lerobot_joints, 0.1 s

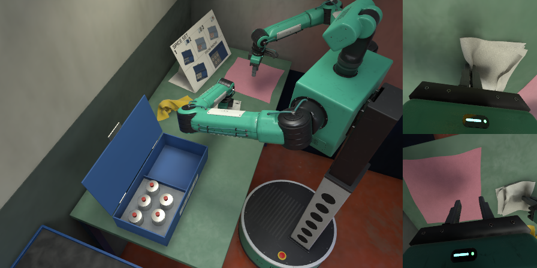R joints 81 50 -96 111 -100 80 -138, 529 -237 998, -1 0 -100, -34 94 0, 42. L joints 72 19 -104 92 -111 66 105, 539 6 864, 5 -9 -99, 45 -89 10, 3. Torso joints 763. Base. Camera -140 946 2135, 41 -46 -78, -75 -66 -1
{"right_j1.pos": 81.1, "right_j2.pos": 50.5, "right_j3.pos": -96.5, "right_j4.pos": 110.9, "right_j5.pos": -100.2, "right_j6.pos": 79.9, "right_j7.pos": -138.2, "right_grip.pos": 38, "left_j1.pos": 71.7, "left_j2.pos": 19.0, "left_j3.pos": -103.9, "left_j4.pos": 91.5, "left_j5.pos": -110.6, "left_j6.pos": 65.7, "left_j7.pos": 105.3, "left_grip.pos": 3, "t1.pos": 762.6, "forward.pos": 0.0, "left.pos": 0.0, "turn_left.pos": 0.0}

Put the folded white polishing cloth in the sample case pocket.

{"right_j1.pos": 81.1, "right_j2.pos": 50.5, "right_j3.pos": -96.5, "right_j4.pos": 110.9, "right_j5.pos": -100.2, "right_j6.pos": 79.9, "right_j7.pos": -138.2, "right_grip.pos": 38, "left_j1.pos": 71.9, "left_j2.pos": 18.8, "left_j3.pos": -103.8, "left_j4.pos": 91.3, "left_j5.pos": -110.0, "left_j6.pos": 66.2, "left_j7.pos": 105.1, "left_grip.pos": 0, "t1.pos": 762.4, "forward.pos": 0.0, "left.pos": 0.0, "turn_left.pos": 0.0}
